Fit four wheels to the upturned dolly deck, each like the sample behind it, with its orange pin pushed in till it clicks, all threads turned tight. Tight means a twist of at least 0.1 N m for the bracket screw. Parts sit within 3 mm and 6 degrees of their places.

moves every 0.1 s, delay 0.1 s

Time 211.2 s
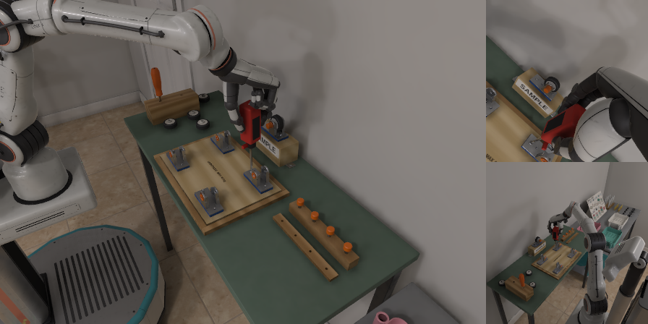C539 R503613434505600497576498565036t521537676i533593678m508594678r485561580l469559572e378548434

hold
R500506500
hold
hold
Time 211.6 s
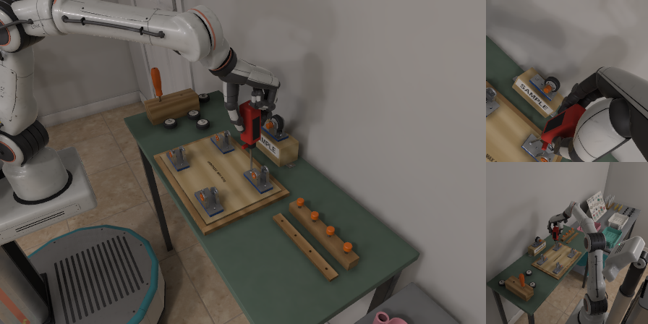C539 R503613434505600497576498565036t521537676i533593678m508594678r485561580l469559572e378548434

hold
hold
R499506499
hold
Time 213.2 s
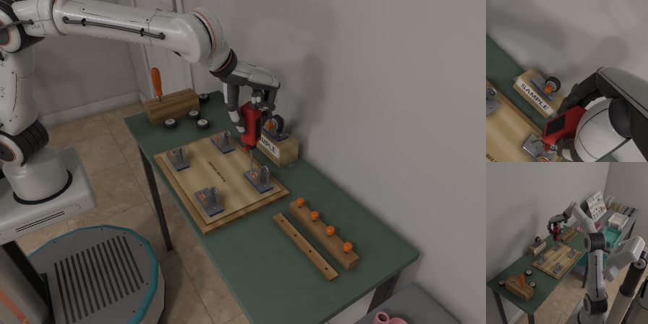C539 R503614434505600497575498566036t514536676i533590677m509596678r485561580l469559572e378549434

R500505499t516532491i499493498m498481494
hold
Rt517532491
hold
Rt518532491i498492498
hold
Rt519533491
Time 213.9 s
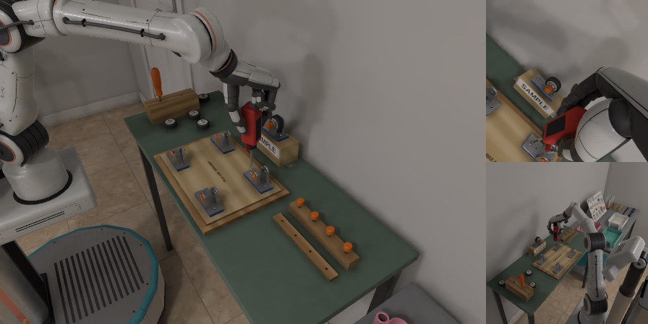C539 R503613434506600497574498567036t514536676i534590677m509596678r485561580l469559572e378549434

hold
Rt520533490
R499503500
R499501500t521533490m498481493
R499499500
R499498500500502500500
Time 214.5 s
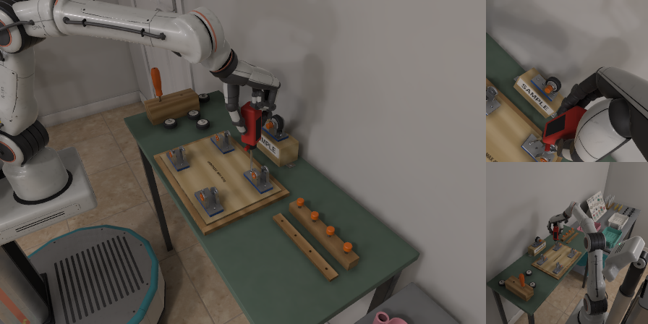C539 R504613434506600497574498567036t515536676i534590678m509596678r485561580l469559572e379549434

R499497500500498500500t521533490i498490497
R499496500500493500500
R498495500500490500500
R498494500500489500500
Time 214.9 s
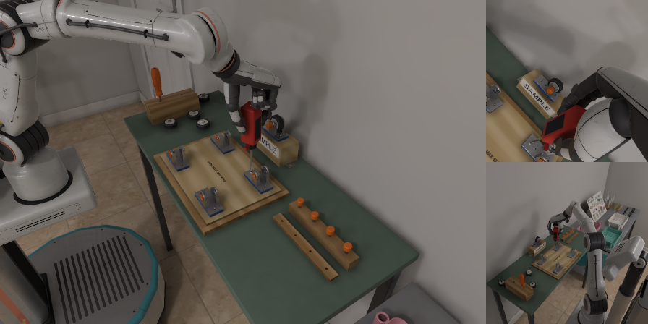C539 R504613434505600497568498573036t519536676i534591678m508595678r485561580l469559572e381550433

R498493500500488500500
R498493500500487500500i498487496m500484494
R498493501501487500500t510532490i498486496
R498494501501487500500
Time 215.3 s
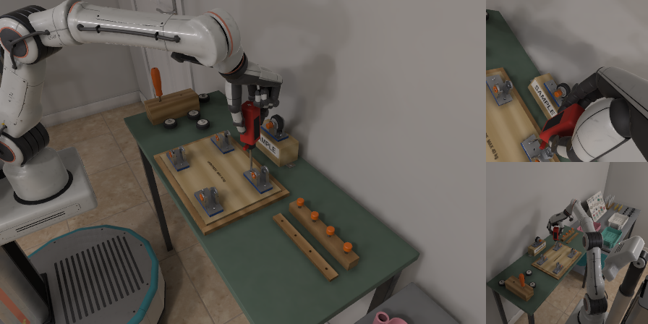C539 R503613433506600498551499586035t528536677i534594678m508592677r485561580l469559572e388554430

R498495501500487500500t503532490i498484495m499487494
R498495500500488500500t500531490m499488495
R499495500500493501500t497531491m500489495
R499497500
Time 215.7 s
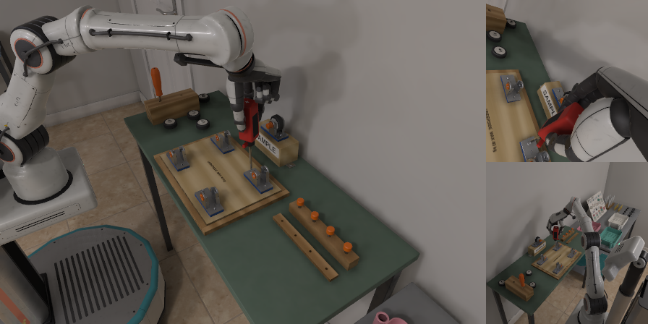C539 R503611434507600500532498595034t533537676i533595678m508590677r485561580l469559572e394559428

R498495500t496531491
R498493500
R499494500500500500500
Rt497531491i498484496
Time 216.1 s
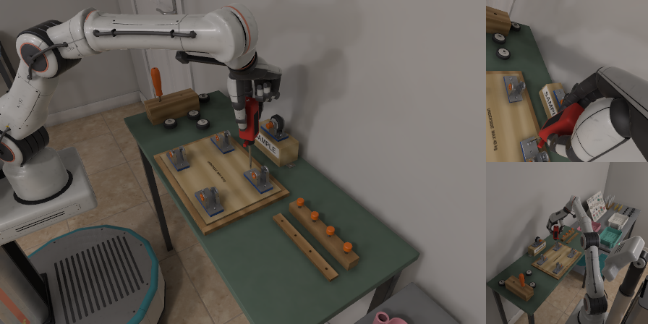C539 R503610434506600500530499595035t530537677i533594678m509591677r485561580l469559572e396561427

hold
Rt496531491
R497498500
R491495497500502500500
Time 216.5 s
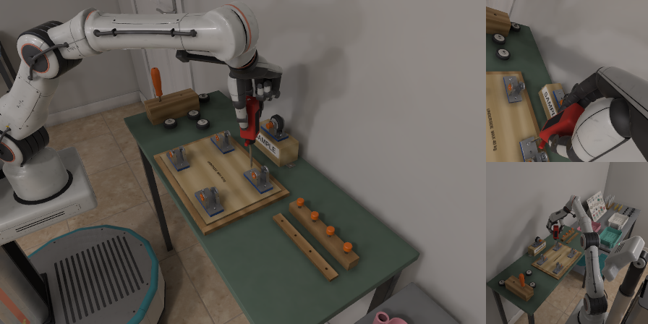C539 R503609434506600500530499595035t528536677i533594678m509592677r485561580l469559572e396561427

R484491492500505500500
R475487487500509500500
R467485483500514500500t498531491i499486496
R463484481500517500500
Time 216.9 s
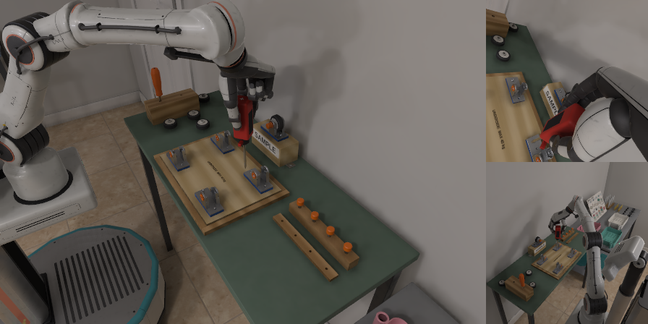C539 R497607430505600499538499593035t526536677i533594678m509593677r485561580l469559572e388555428

R461485479500519500500
R460487479499520500500
R461489480499519501500
R467496483499515501500
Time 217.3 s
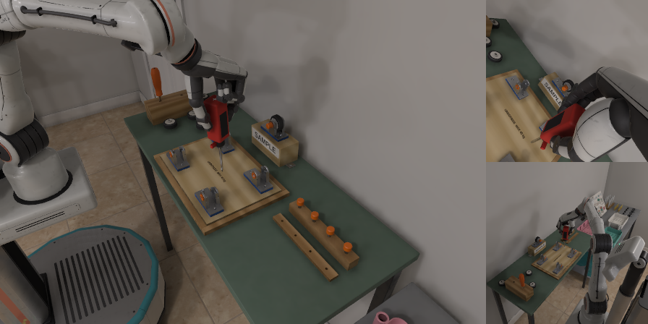C539 R481602420506600498562498578036t524536677i534594678m509594678r485561580l469559572e366544432

R475504487499510501500t499531490
R485509492499506501500
R495510497
R500509500
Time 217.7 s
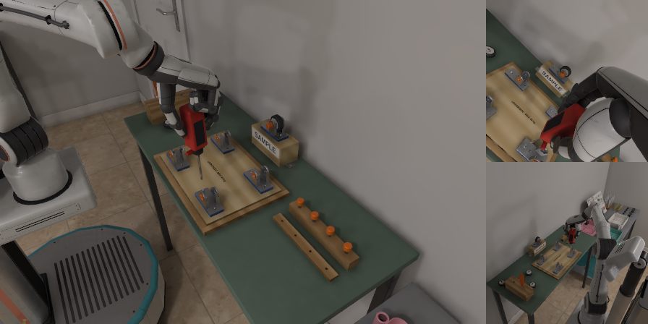C539 R470603414505600497575498566036t523537677i534594678m509594678r485561580l469559572e354541436

R500507501
R499503501500500500500
hold
Rt499530491
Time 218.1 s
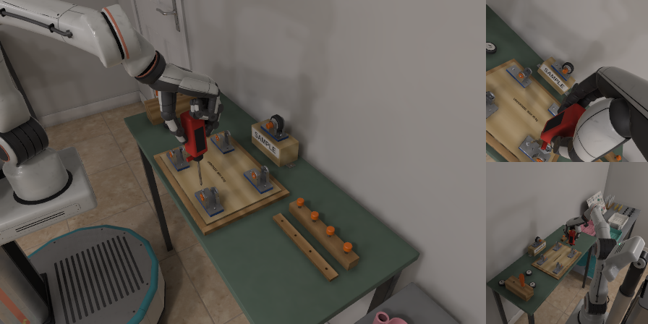C539 R470607414504600497575499566036t523537677i534594678m509594678r485561580l469559572e354541436

hold
hold
R500503501
R500507502
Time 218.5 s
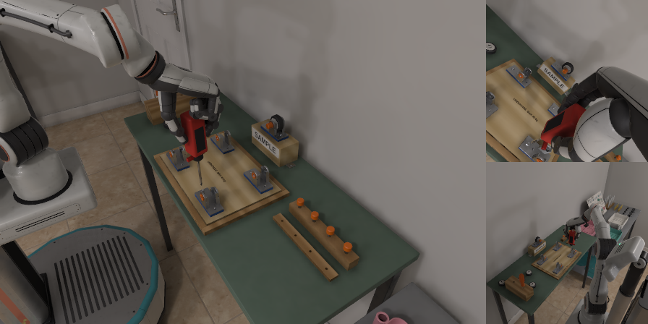C539 R470607414505600497575499566036t522537677i534594678m509595678r485561580l469559572e354541436

R500507502
R499505501
R499504500
R500503500
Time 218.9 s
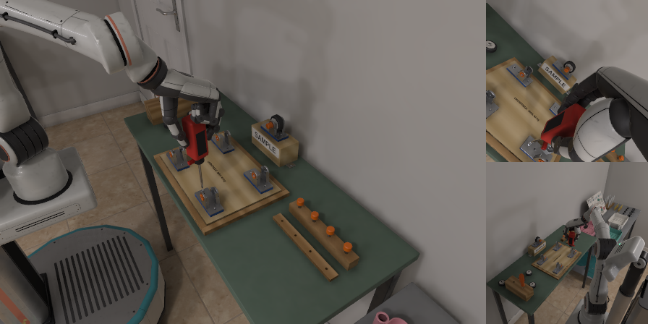C539 R470610414504600497575499566036t522537677i534594678m509595678r485561580l469559572e354541436

R500503500
R499503501
R499503501
R499504501
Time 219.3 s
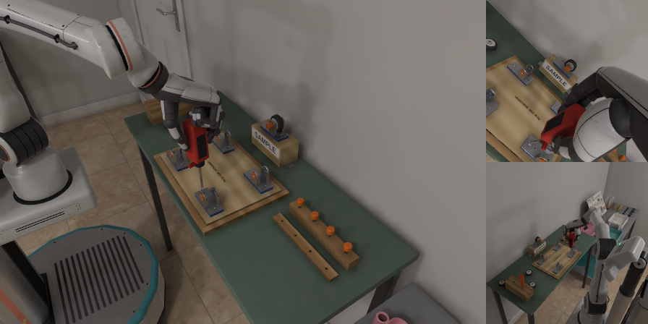C539 R471612414505600497575499566036t522537677i534594678m509595678r485561580l469559572e354541436

R499506500
R499508500
hold
hold
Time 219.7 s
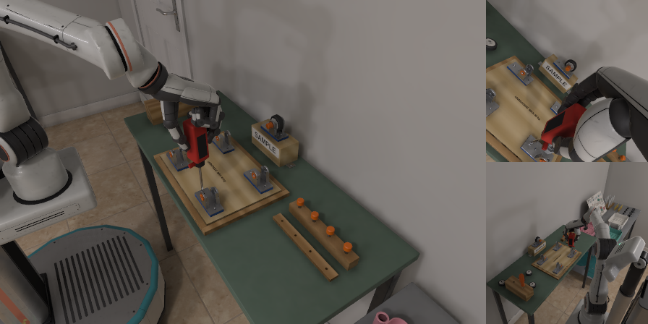C539 R470612414505600497575498566036t521537676i534593678m509595678r485561580l469559572e354541436

hold
R499508500
hold
hold
